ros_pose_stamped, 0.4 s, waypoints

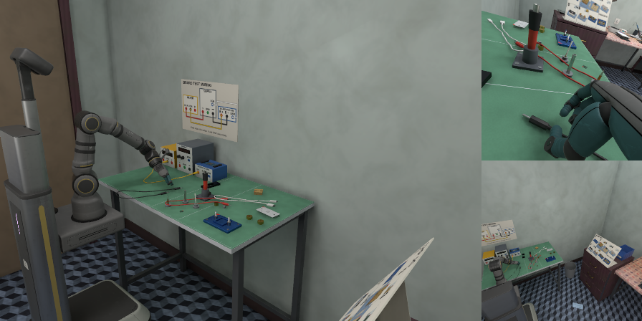R 402 -159 29, 40 -22 -89, -47 -88 0, 8, tips 14 25 91, 15 54 92, 5 36 62. Base. Camera -548 -1438 649, 71 63 -30, 67 -75 2
pose: {position: {x: 0.4022, y: -0.1589, z: 0.0285}, orientation: {x: 0.942, y: -0.238, z: 0.229, w: 0.057}}
gripper: {position: 0.0081}
thumb: {thumb_x: 0.0145, thumb_y: 0.0247, thumb_z: 0.0905}
index: {index_x: 0.0148, index_y: 0.0544, index_z: 0.0915}
middle: {middle_x: 0.0052, middle_y: 0.0364, middle_z: 0.0625}
base: {forward: 0.0000, left: 0.0000, turn_left: 0.000}

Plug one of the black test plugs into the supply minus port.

pose: {position: {x: 0.4198, y: -0.1721, z: -0.0050}, orientation: {x: 0.947, y: -0.217, z: 0.233, w: 0.053}}
gripper: {position: 0.0082}
thumb: {thumb_x: 0.0145, thumb_y: 0.0257, thumb_z: 0.0908}
index: {index_x: 0.0148, index_y: 0.0532, index_z: 0.0918}
middle: {middle_x: 0.0044, middle_y: 0.0364, middle_z: 0.0625}
base: {forward: 0.0000, left: 0.0001, turn_left: 0.000}
